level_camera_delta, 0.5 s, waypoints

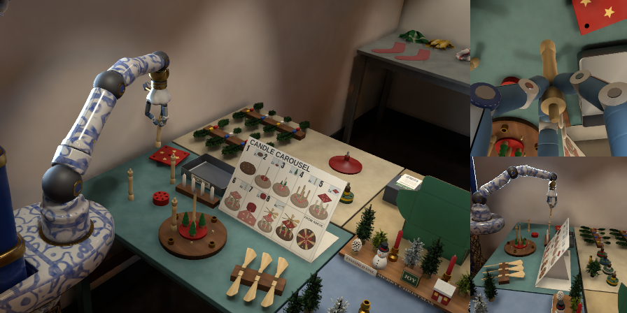R -217 952 1825, 0 100 1, 98 -1 22, 7, tips 0 -8 144, 11 7 145, -12 6 145. Base. Camera 1937, 4 51 86, 100 -9 0

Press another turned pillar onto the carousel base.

R594508325500498501535t500530476i461477459m540478458
